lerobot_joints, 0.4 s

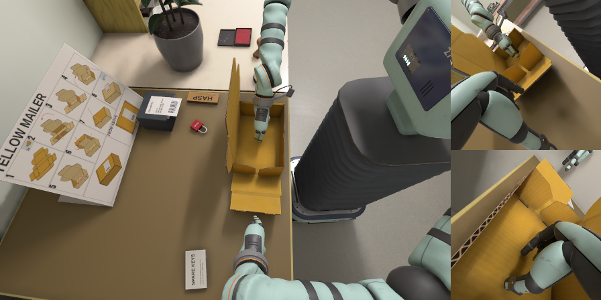R joints 82 41 -97 101 81 -32 21, 429 -2 15, 0 0 -100, 31 95 0, 25, tips 12 10 105, 13 60 105, 5 36 61. L joints 43 52 -17 70 140 -125 -38, 488 333 97, -1 -5 -100, 11 99 -5, 60, tips 13 10 103, 13 -88 104, 5 -37 62. Torso joints 317. Base. Camera 520 371 680, 5 -44 -90, -100 4 -7
{"right_j1.pos": 82.3, "right_j2.pos": 41.4, "right_j3.pos": -97.4, "right_j4.pos": 100.9, "right_j5.pos": 81.0, "right_j6.pos": -31.5, "right_j7.pos": 20.8, "right_grip.pos": 31, "right_thumb_x.pos": 12.0, "right_thumb_y.pos": 10.3, "right_thumb_z.pos": 104.7, "right_index_x.pos": 13.5, "right_index_y.pos": 60.0, "right_index_z.pos": 104.7, "right_middle_x.pos": 5.1, "right_middle_y.pos": 36.5, "right_middle_z.pos": 61.3, "left_j1.pos": 43.5, "left_j2.pos": 51.8, "left_j3.pos": -16.6, "left_j4.pos": 69.7, "left_j5.pos": 139.9, "left_j6.pos": -124.7, "left_j7.pos": -37.8, "left_grip.pos": 74, "left_thumb_x.pos": 12.8, "left_thumb_y.pos": 10.0, "left_thumb_z.pos": 103.3, "left_index_x.pos": 12.8, "left_index_y.pos": -88.5, "left_index_z.pos": 104.0, "left_middle_x.pos": 5.1, "left_middle_y.pos": -36.5, "left_middle_z.pos": 62.3, "t1.pos": 316.7, "forward.pos": 0.0, "left.pos": 0.0, "turn_left.pos": 0.0}

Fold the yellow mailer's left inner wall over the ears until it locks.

{"right_j1.pos": 81.7, "right_j2.pos": 41.0, "right_j3.pos": -97.5, "right_j4.pos": 100.3, "right_j5.pos": 80.6, "right_j6.pos": -31.2, "right_j7.pos": 20.5, "right_grip.pos": 30, "right_thumb_x.pos": 12.4, "right_thumb_y.pos": 13.5, "right_thumb_z.pos": 104.7, "right_index_x.pos": 13.0, "right_index_y.pos": 64.2, "right_index_z.pos": 105.0, "right_middle_x.pos": 5.1, "right_middle_y.pos": 36.5, "right_middle_z.pos": 61.1, "left_j1.pos": 40.2, "left_j2.pos": 46.6, "left_j3.pos": -13.4, "left_j4.pos": 65.7, "left_j5.pos": 135.2, "left_j6.pos": -123.3, "left_j7.pos": -43.8, "left_grip.pos": 48, "left_thumb_x.pos": 12.6, "left_thumb_y.pos": -6.7, "left_thumb_z.pos": 104.8, "left_index_x.pos": 12.8, "left_index_y.pos": -75.2, "left_index_z.pos": 105.4, "left_middle_x.pos": 5.1, "left_middle_y.pos": -36.5, "left_middle_z.pos": 62.4, "t1.pos": 316.5, "forward.pos": -0.1, "left.pos": 0.2, "turn_left.pos": 0.0}
